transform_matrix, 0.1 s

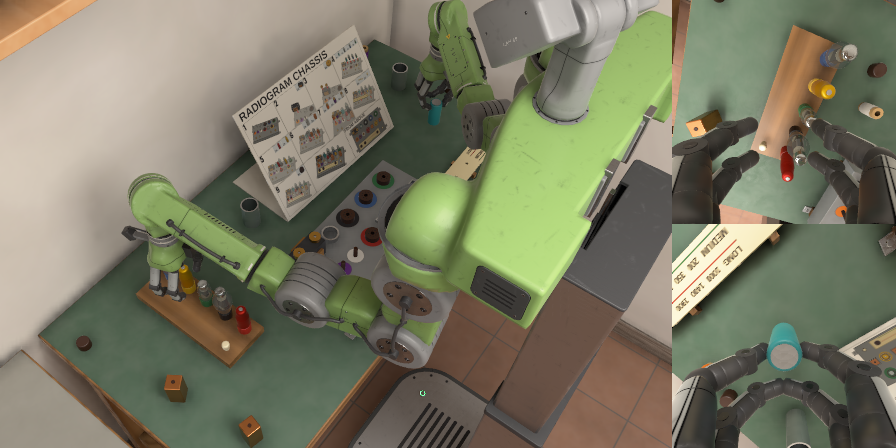R 463 -529 108, 0 0 -100, 58 82 0, 24, tips 18 -19 146, 18 21 146, -18 4 140, -18 -6 141. L 552 279 185, 0 0 -100, 33 -94 0, 50, tips 18 33 147, 18 -33 147, -18 -33 147, -18 33 147. Base. Camera -115 659 1341, 35 -47 -81, -79 -61 1
right matrix: -0.816 0.578 0.004 0.463 0.578 0.816 0.000 -0.529 -0.003 0.003 -1.000 0.108; gripper: 0.024; thumb: 0.018 -0.019 0.146; index: 0.018 0.021 0.146; middle: -0.018 0.004 0.140; ring: -0.018 -0.006 0.141
left matrix: 0.944 0.331 -0.002 0.552 0.331 -0.944 -0.003 0.279 -0.002 0.002 -1.000 0.185; gripper: 0.050; thumb: 0.018 0.033 0.147; index: 0.018 -0.033 0.147; middle: -0.018 -0.033 0.147; ring: -0.018 0.033 0.147
base: 0.000 0.000 0.000

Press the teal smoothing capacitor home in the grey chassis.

right matrix: -0.816 0.578 -0.001 0.471 0.578 0.816 0.004 -0.488 0.003 0.003 -1.000 0.145; gripper: 0.009; thumb: 0.018 0.016 0.126; index: 0.018 -0.028 0.114; middle: -0.018 -0.027 0.119; ring: -0.018 0.025 0.119
left matrix: 0.944 0.331 -0.002 0.551 0.331 -0.944 -0.005 0.280 -0.003 0.004 -1.000 0.185; thumb: 0.018 0.034 0.146
